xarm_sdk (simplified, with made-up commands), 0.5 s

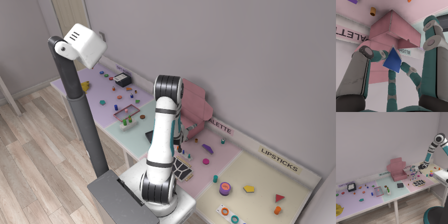R 519 308 200, 68 45 -58, -6 82 57, 36, tips 0 -26 146, 92 -30 144, 16 21 147, -15 21 147, -89 -29 145. Base. Camera -235 -380 1213, 52 56 -65, 71 -70 -2
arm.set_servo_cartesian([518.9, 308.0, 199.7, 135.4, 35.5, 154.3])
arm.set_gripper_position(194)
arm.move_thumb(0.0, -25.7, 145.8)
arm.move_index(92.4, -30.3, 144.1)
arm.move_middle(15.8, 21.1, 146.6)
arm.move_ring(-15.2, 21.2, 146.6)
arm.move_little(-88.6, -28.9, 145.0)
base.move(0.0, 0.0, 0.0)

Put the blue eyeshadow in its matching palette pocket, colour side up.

arm.set_servo_cartesian([518.4, 307.7, 200.1, 135.4, 35.5, 154.3])
arm.set_gripper_position(112)
arm.move_thumb(0.0, -16.2, 141.4)
arm.move_index(92.3, -30.4, 144.2)
arm.move_middle(7.3, 12.9, 141.6)
arm.move_ring(-7.3, 15.9, 143.2)
arm.move_little(-89.2, -29.1, 144.9)
base.move(1.8, -26.5, 0.0)
